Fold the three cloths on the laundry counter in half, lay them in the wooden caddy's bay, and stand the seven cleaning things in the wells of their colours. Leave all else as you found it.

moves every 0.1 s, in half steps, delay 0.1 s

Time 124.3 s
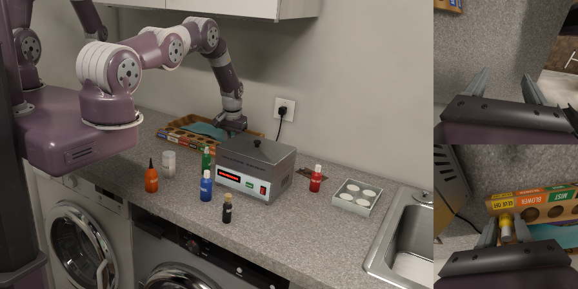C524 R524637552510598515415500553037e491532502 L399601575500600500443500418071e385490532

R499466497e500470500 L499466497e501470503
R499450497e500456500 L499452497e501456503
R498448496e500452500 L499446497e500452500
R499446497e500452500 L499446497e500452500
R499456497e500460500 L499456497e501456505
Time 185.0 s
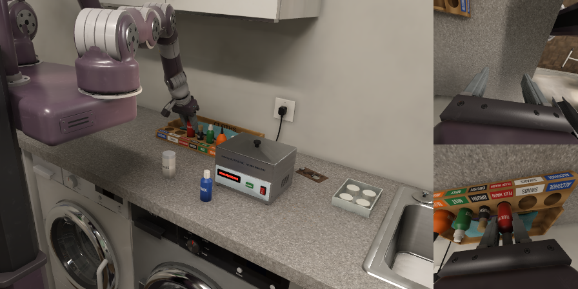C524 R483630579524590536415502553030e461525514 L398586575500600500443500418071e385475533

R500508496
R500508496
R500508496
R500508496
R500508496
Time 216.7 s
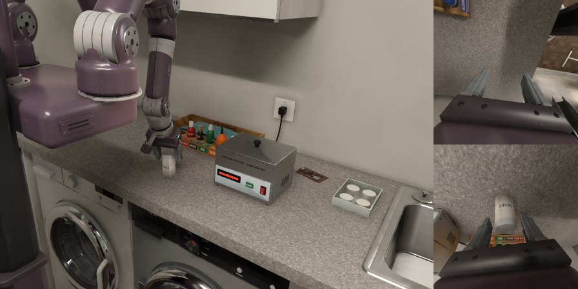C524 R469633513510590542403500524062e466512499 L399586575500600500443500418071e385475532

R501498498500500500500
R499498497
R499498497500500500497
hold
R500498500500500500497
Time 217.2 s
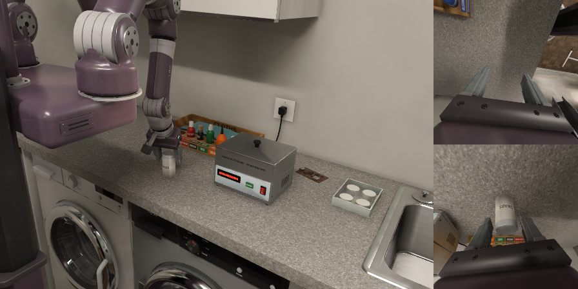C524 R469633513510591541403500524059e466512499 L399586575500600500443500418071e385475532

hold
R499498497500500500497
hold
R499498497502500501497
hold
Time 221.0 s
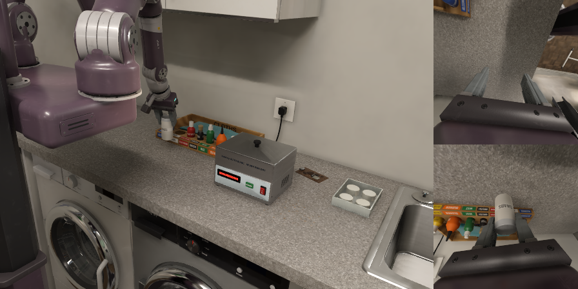C524 R463618561513590541404501529041e453503509 L398586575500600500443500418071e385475532

R506498554502510501500
R508498551504508500500
R512496551503508499500
R515496550503508499500
R515500543
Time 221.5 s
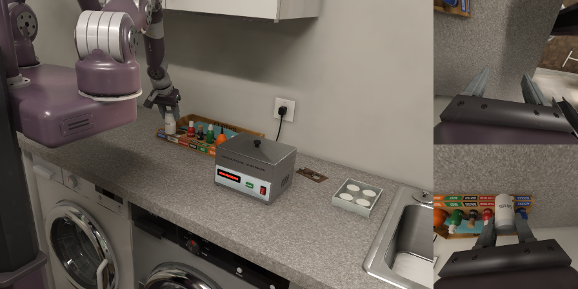C524 R465618576517590540407501537041e453510513 L398586575500600500443500418071e385475532

R516504537500504500500
R516504532500504500500
R515506530502504501500
R516508525
R514508520500502500500
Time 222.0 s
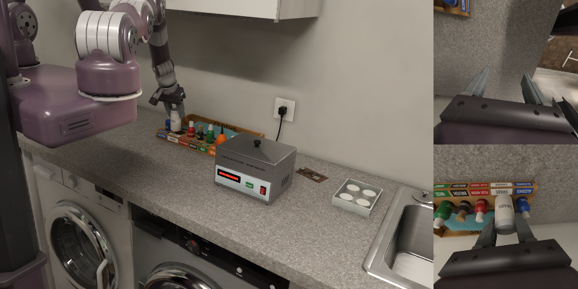C524 R469620585517590539408500540041e455519514 L398586575500600500443500418071e385475532

R513508517500502500500
R511506513
R508504507503502499500
R503502502
hold
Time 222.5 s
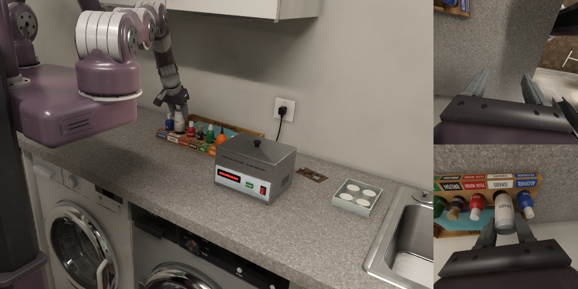C524 R471623589518590539409500542041e456525515 L399586575500600500443500418071e385475532

R501498498500500500500
hold
hold
hold
hold
hold
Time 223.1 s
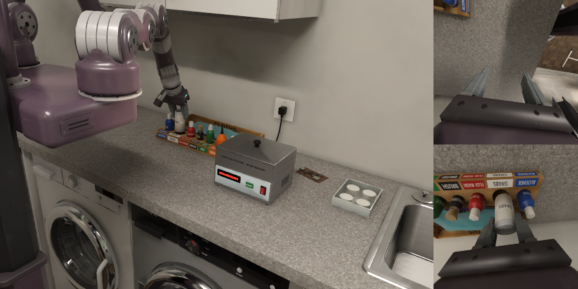C524 R472623590518590539409500542041e456525515 L398586575500600500443500418071e385475532

R501496494
hold
hold
hold
R500500493498500499500
R501502491
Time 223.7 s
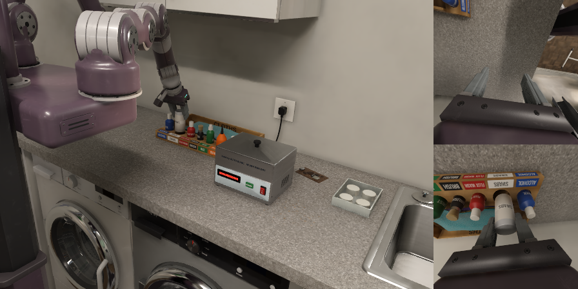C524 R472623589518590539409500542041e456525515 L398586575500600500443500418071e385475532

R501502491496500500500
R501500491
R501500491
hold
hold
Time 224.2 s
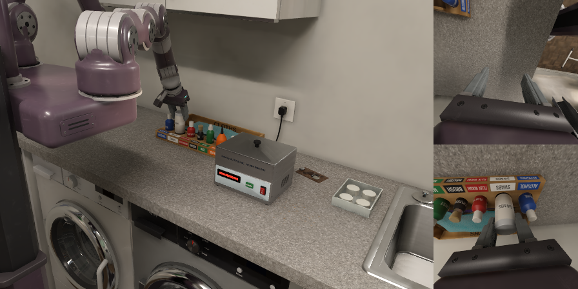C524 R472624588518591537409501542041e456525515 L398586575500600500443500418071e385475532

hold
R501498498
R501500498
R502502497
R502504497
R502504497
R500506496
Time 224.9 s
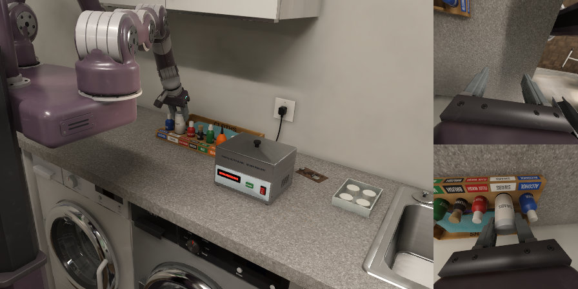C524 R472625588518591537409501542041e456526515 L398586575500600500443500418071e385475532

R500506496
R500508496
R499508497
R500508496
R500508496
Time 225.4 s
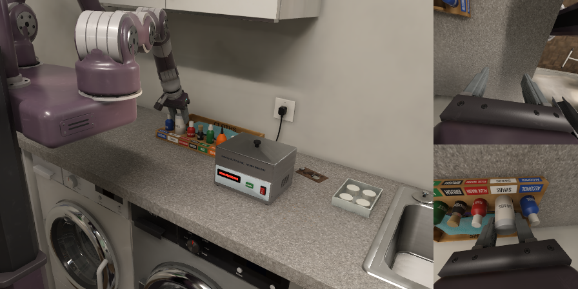C524 R472627588518591537409501542041e456529515 L398586575500600500443500418071e385475532

R500508496
R500508496
R500506496
R500506496
R500508496
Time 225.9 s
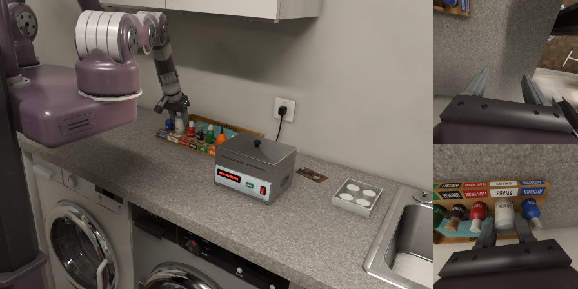C524 R472630588518591537409501542041e456531515 L398586575500600500443500418071e385475532

R500508496
R500508496
R500506496
hold
R500500496498500499500
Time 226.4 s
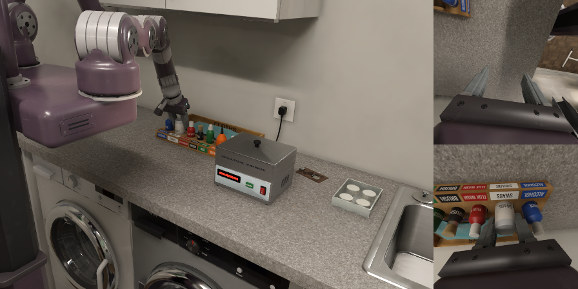C524 R472632588518591537409501542041e456533515 L398586575500600500443500418071e385475532

hold
hold
hold
R500500496500500500506
hold
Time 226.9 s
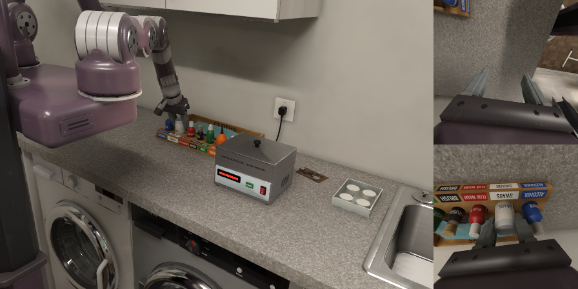C524 R472632588519591536409502542041e456533515 L398586575500600500443500418071e385475532

hold
hold
R500494496
R500488496
R500480496502500501500
R500472493
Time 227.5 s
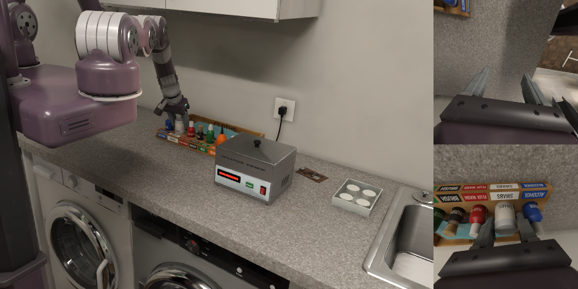C524 R472631588519591536409502542047e456531515 L398586575500600500443500418071e385475532

R497462489501500503500
R493456484
R490450478501498503504
R486448469
R483448458497498501519
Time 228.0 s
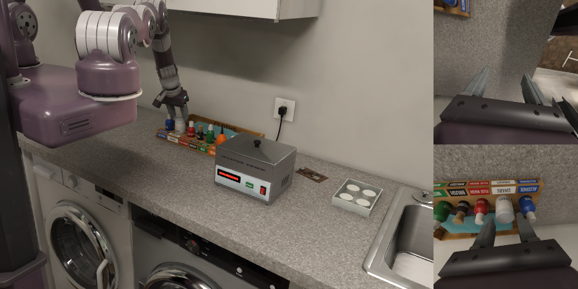C524 R470621585517591537409500541051e456516514 L398586575500600500443500418071e385475532

R478450446495498501500
R479452437495498501514
R477458431494498503500
R478466430494498503505
R480470426494498503500
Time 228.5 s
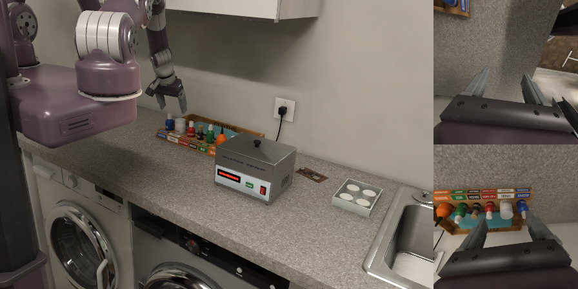C524 R464608569514593534408500539087e453498509 L398586575500600500443500418071e385475532

R484476428495498501505
R486482432495498501500
R487488442
R492494454497498501500
R496498467
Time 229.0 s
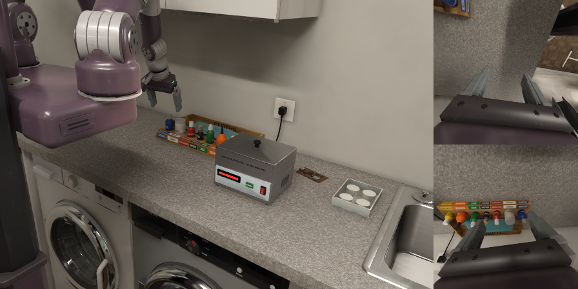C524 R461603556513594532407500538092e452488503 L398586575500600500443500418071e385475532

R498500483497500501500
hold
hold
hold
hold
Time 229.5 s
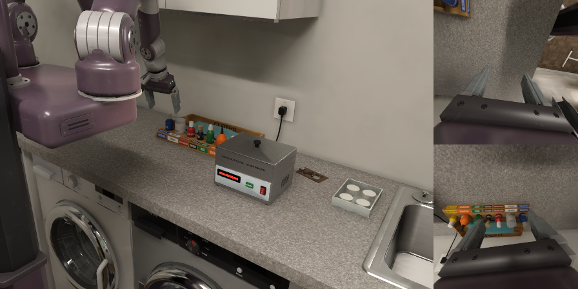C524 R461603553513594531407500538092e452488502 L399586575500600500443500418071e385475532

hold
hold
hold
hold
hold
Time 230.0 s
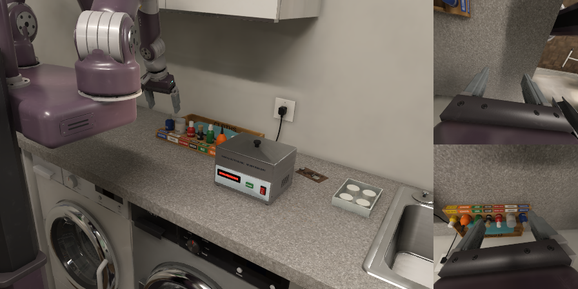C524 R461603553513594531407500538092e452488502 L398586575500600500443500418071e385475532

hold
hold
hold
hold
hold
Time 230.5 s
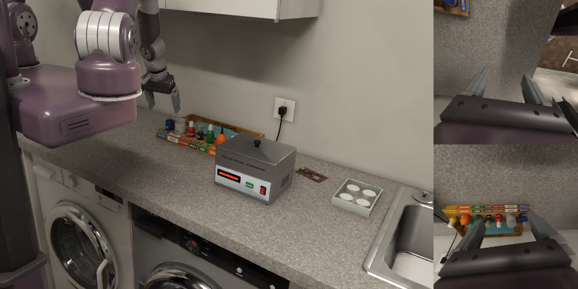C524 R461603553513594531407500538092e452488502 L398586575500600500443500418071e385475532

done
